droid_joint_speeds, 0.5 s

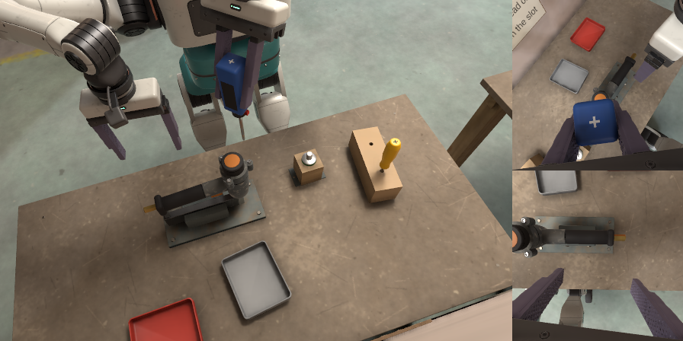R joints 142 48 -122 101 -57 93 -128, 419 -266 268, 0 0 -100, -13 -99 0, 107. L joints 134 9 -94 76 122 -80 23, 455 -78 390, 28 -30 -91, -74 -68 0, 42. Torso joints 270. Camera 884 -142 854, -50 10 -86, 30 95 -6

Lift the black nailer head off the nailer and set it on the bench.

[-0.23, -0.81, 0.07, -0.54, 0.26, -0.22, 0.78, 0.38, -0.11, 0.86, -0.04, 0.64, -0.04, -0.02, -0.42, 0.75, -0.004]
